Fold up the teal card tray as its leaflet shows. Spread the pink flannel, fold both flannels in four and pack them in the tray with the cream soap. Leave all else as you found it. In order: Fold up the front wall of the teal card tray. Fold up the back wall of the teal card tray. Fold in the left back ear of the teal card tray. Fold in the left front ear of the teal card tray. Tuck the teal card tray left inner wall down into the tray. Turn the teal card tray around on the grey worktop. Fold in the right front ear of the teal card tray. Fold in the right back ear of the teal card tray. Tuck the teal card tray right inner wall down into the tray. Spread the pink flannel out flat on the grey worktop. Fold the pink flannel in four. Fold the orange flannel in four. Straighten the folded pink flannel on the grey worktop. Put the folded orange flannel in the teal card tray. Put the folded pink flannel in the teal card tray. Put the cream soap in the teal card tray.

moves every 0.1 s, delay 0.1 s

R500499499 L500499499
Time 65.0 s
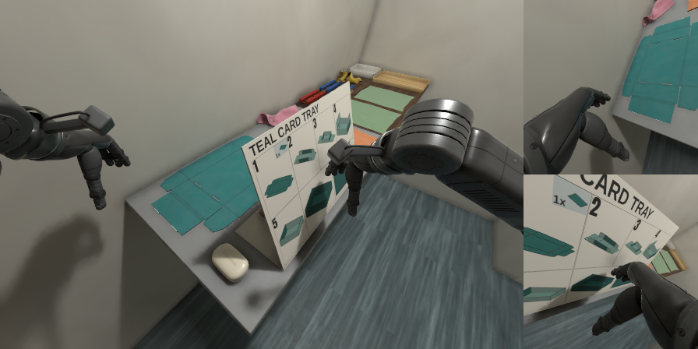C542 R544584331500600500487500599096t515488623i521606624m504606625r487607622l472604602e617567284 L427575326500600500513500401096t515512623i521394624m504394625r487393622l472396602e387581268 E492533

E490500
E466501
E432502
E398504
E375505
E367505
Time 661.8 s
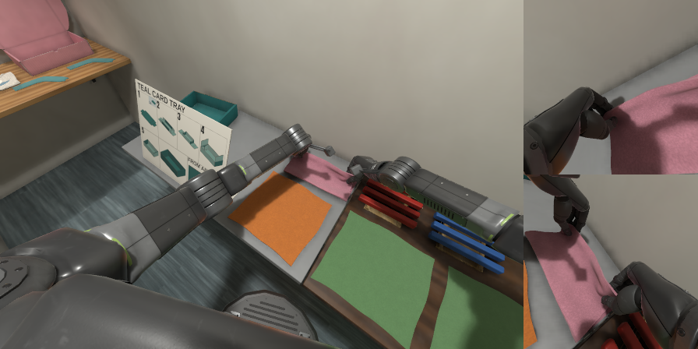C553 R577653363486599509502491600000t517537625i521553626m504551625r487552622l472554610e616583267 L536653391498599510463509407000t518455622i521440626m504444624r487444621l473443609e467600311 E514552

R498498501t497498500i500505499m500506500r500504500 Li500498500m500495501r500496500
Rt499492500i500509499m500508500r500508500l501508500 L500497500t499509501i500494500m500494500r500494500l500493500
R499498501t500497500i500501499m500502500r500504500l500504500 L500498501t500501500i500498500m500499500r500498500l500497500
R499498501t500493500i500505500m500506500r500508500l500507500 L500498501t501503499i500494500m500495500r500494500l500494500e502494504
R499498502t500497500i500502500m500503500r500504500 L500498501t501501499i500498500m500498500r500498500l500498500
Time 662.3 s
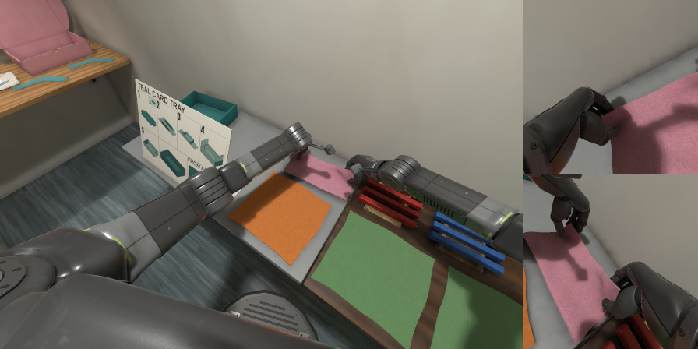C553 R577653364486599509502491600015t515532624i521562625m504562625r487561622l472563610e615583267 L536653392498599510463509407020t514471625i521437625m504436625r487436621l473434609e468599312 E514552

R499497502t500492500i500507500m500508500r500508500l500508500 L499497501t500505500i500494500m500494500r500494500l500494500
Rt501497500i500502500m500502500r500503500l500503500 L499497501t500502500i500498500m500498500r500498500l500497500
R499496501t501495500i500505500m500505500r500505500l500505500 L500496501t500504500i500496500m500496500r500496500l500496500
R499496501m500502500 L500495501
R499493501t500497500m500503500 L500494501
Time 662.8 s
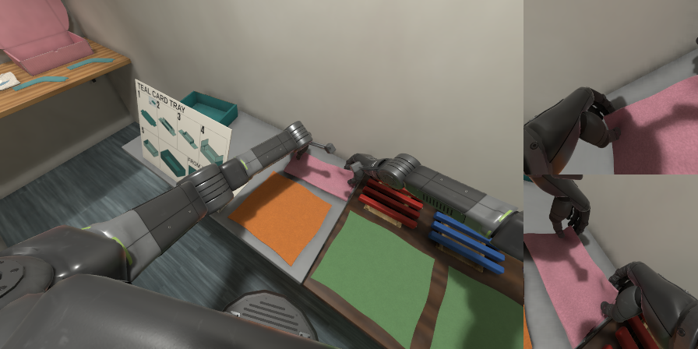C553 R577652365486599509502491600028t515525624i521568625m504569625r487569622l472571610e615582268 L536652392498599511463509407030t515475624i521431625m504431625r487430622l473428609e468597313 E514552

R499492501r500502500l500502500 L499493500l500499500
R499490501 L499490501e499494505
R499489501t500499500i500501500m500501500 L499488501t500501500i500499500m500499500r500499500l500499500
R499487501 L499487501
R499486501 L499487500
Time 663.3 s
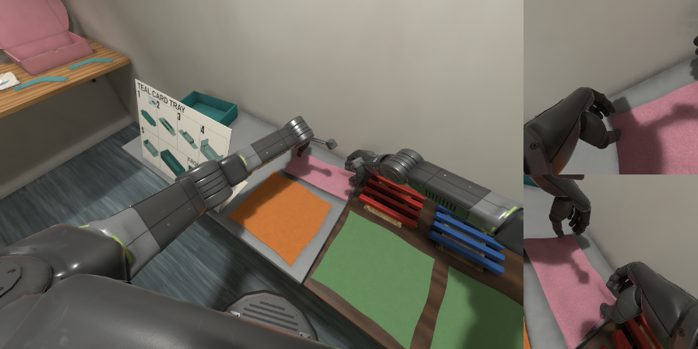C553 R577648365486599509502491600033t515523624i521571625m504571625r487572622l473573610e615581268 L537648393498599511463509408033t515477624i521429625m504429625r487429622l473427609e468596314 E514552

R499486501 L500486501
R498487500 L500486501
R499490500 L499491500
hold
hold
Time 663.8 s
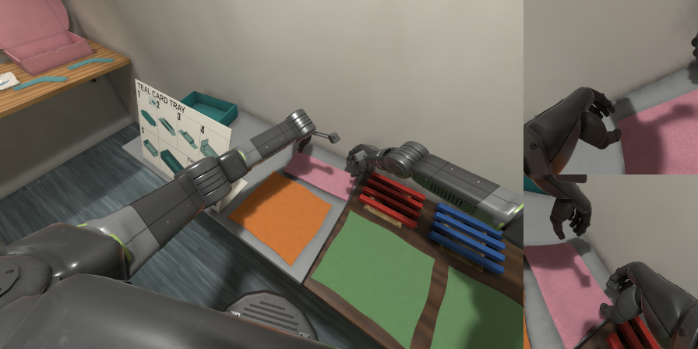C553 R577643366486599509502491600033t515523624i521571625m504571625r487572622l473573610e616578268 L537643394498599511463509407034t515477624i521429625m504429625r487428622l473427609e467594316 E514552

hold
R498498498500497499500i500501500 L498495495
R498496496499494498500i500500501m500499500r500499500e502492502 L497492490t500501500i500499500l499499500
R498495494499489497500t500504500i500499500e503488502 L495488483502500500500
R498494493498486497500t500501500i500499500l500499500 L493487479502499499500
R498495493498484497500t500503500i500498500 L492485476503499499500
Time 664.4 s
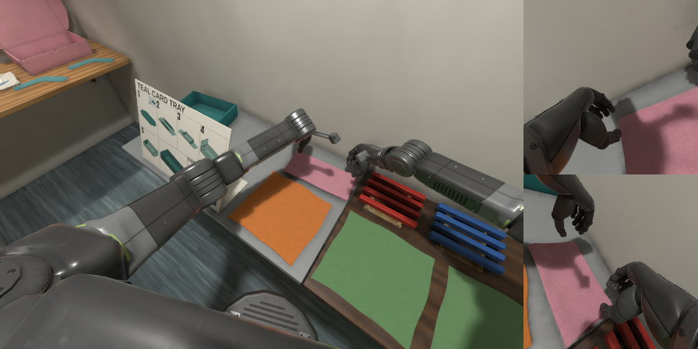C553 R577642365487599507494492600033t515523624i521571625m504571625r487571622l473573610e617576268 L536641391498599511463510408035t515478624i521428625m504429625r487428622l472426609e464596315 E514552

R498495493498484497500t500499500i500501500r500499500 L492486476t500501500m500499500r500499500l500499500
R498497493498484497500t500504500i500498500m500499500 L492486476502499500500
R497497493498484497500t500499500i499500500m500501500l500499500 L492487477502499500500m500499500r500499500
R496498494498484497500t500503500i500497500m500499500 L491488477502499500500
R496498495498484496500t500499500i500499500m500498500r500499500l500498500 L490489476502499500500i500499500m500499500r500499500l500499500
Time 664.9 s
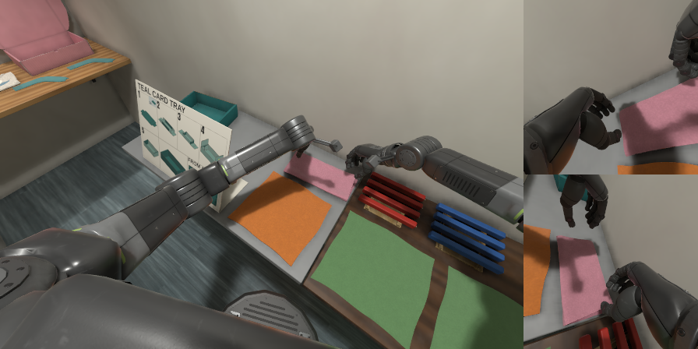C553 R576641362491600501468496595028t515526624i521570625m504570625r487570622l473572610e618572269 L533634380499599516465515407036t515479624i521428625m504428625r487427622l472425609e455602313 E514552

R496499495499484496500t500504500i500498500m500499500 L489490476502499500500e484507497
R496501495499485496500t500499500m500499500r500498500 L489491477502499500500
R496504495499485496500t500502500i500499500 L489492477
R495506496499484496500t500499500i500499500m500498500l500499500 L489492477501499500500t500501500
R496509496499484496500t500504500i500498500m500499500 L488492477501499500500
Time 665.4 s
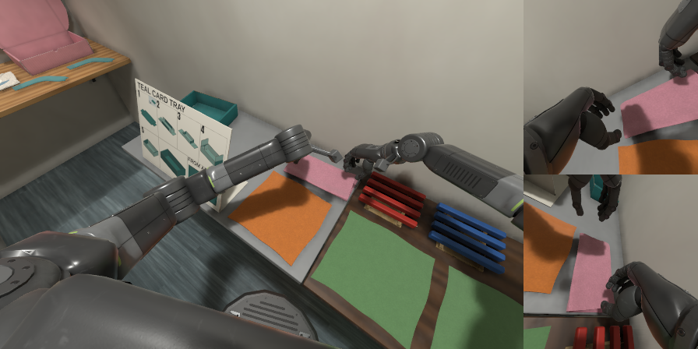C553 R575641359498600497444501583026t515527624i521568625m504569625r487568621l473571610e616573271 L528630369499598519467518407037t515479624i521427625m504427625r487426622l472424609e448606310 E514552

R496510496500484496500t499500500i500499500m500498500r500499500l500498500 L488492477501498500500
R496512496500484496500t500502500i500499500m500499500e491505508 L487493477501498500500
R496512497500484497500t500499500m500498500r500499500 L487493476t501501500i500499500m500499500r500499500l500499500
R498511498499487497500t500499500m500499500 L487494476501499500500
R498511498499489497500 L487494477502498500500
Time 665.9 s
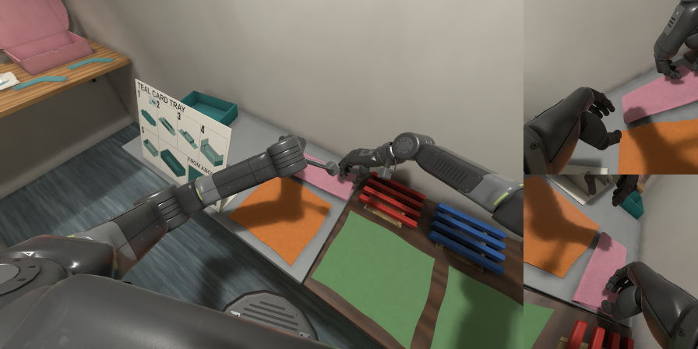C553 R574647358505600497424506564022t515529624i521566625m504566625r487567621l473569610e612576275 L523626357499598521469520407038t515480624i521427625m504427625r487426622l472424609e442609307 E514552

R499510499 L486494476
R499510499 L486494476501499500500e489503495
R500510499 L485495476501499500500
R499510499 L485496476501498500500
R499508500 L485496476501498500500
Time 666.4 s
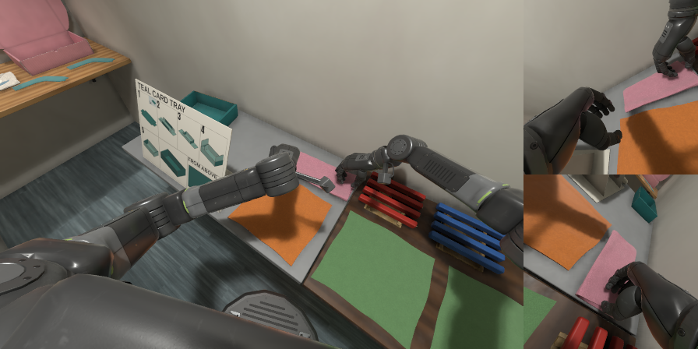C553 R574653358508600496418509557023t515528624i521566625m504566625r487567621l473569610e609579277 L517624346499597524471523407040t515480624i521426625m504426625r487425622l472423609e437612304 E514552

R498506500 L485497477501498500500t500501500
R497502501 L487498481
R495500502 L490499485
R495499503 L494499492
R496499503t500497500i500503500m500503500r500502500l500502500
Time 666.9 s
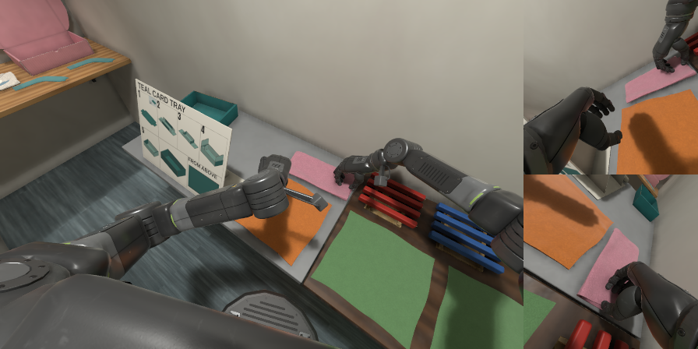C553 R573656358508600496418508557023t515528624i521565625m504566625r487567621l473569610e607581278 L510623337498597526474524407040t515481624i521426625m504426625r487425622l472423609e432615300 E514552

R498499501501500500500i500504500m500504500 L499499499
R499499500501500501500t500497500i500505500m500505500r500503500l500503500
R500499498501500501500t500497500i500506500m500505500r500503500l500504500
R500499498501500502500t500497500i500506500m500505500r500503500
R501499498t500495500i500507500m500506501r500504500l500504499
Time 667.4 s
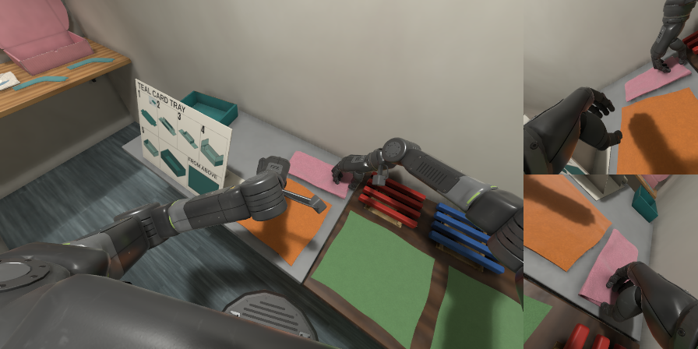C553 R572656359507600497418507557030t515525624i521570625m504570625r487570621l473572610e607581278 L510623336498597525473524407040t515481624i521426625m504426625r487425622l472423609e432615299 E514552

R501500498501500502500i500506500m500503500
R501499499502500502500t500495500i500507500m500504500r500505500l500505500
R501500498502500502500m500503500
R501500498503499504500
R500501498504499506500
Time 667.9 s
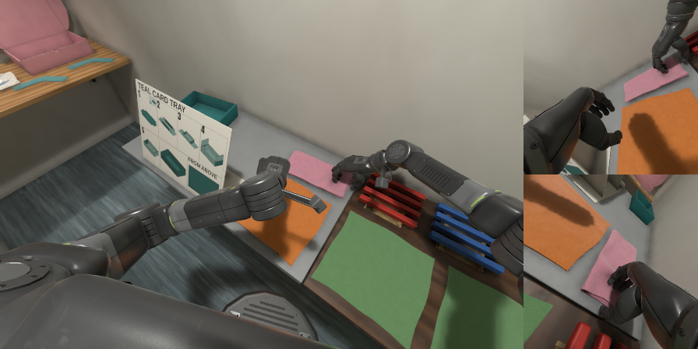C553 R573656359504600500418503557044t515518624i521579625m504576625r487576622l473579609e608583276 L510623336498597525473524407040t515481624i521426625m504426625r487425622l472423609e432615300 E514552

R500501498505500507500i501500501m500500501
R501502498505500507500
R501501499i501499501m500499500
R500500499502500502500i500498500
R499499500
